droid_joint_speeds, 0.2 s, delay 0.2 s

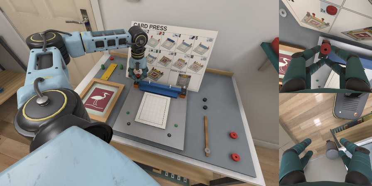R joints 141 91 -131 133 97 -98 -54, 336 -324 153, 0 0 -100, -13 99 0, 70, tips 19 -43 131, 19 43 131, -19 43 131, -19 -43 131. L joints 86 81 -91 102 -91 86 -24, 434 420 76, 0 0 -100, 71 -71 0, 19, tips 19 18 130, 19 -17 130, -19 -5 127, -19 5 127. Torso joints 639. Base. Head 47 50. Camera 105 57 535, 44 47 -77, 73 -68 0

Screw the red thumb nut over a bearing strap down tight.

[0.00, 0.00, 0.00, 0.00, 0.00, 0.00, 0.00, 0.37, 0.000, 0.000, 0.000, 0.000, 0.000, 0.000, 0.000, 0.000, 0.000, 0.000, 0.000, 0.000, -0.09, 0.00, 0.10, -0.13, -0.01, 0.01, -2.25, 0.96, 0.000, 0.000, 0.000, 0.000, 0.000, 0.000, 0.000, 0.000, 0.000, 0.000, 0.000, 0.000, 0.000, 0.000, 0.000, 0.00, 0.00, 0.00]
